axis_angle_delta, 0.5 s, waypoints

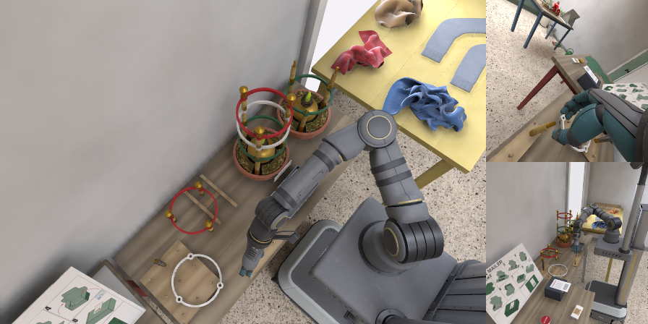R 311 271 140, 0 0 -100, -16 99 0, 28, tips 12 19 104, 20 59 105, 5 59 106. Base. Camera 255 350 1106, 27 -28 -92, -75 -66 -2

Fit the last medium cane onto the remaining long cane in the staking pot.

position: -0.2 0.4 -5.9; rotation: -0.05 -0.04 1.00 1.4; gripper: 2.8; thumb: 0.0 0.0 0.0; index: 0.0 0.0 0.0; middle: 0.0 0.0 0.0
base: 0.0 0.0 0.0
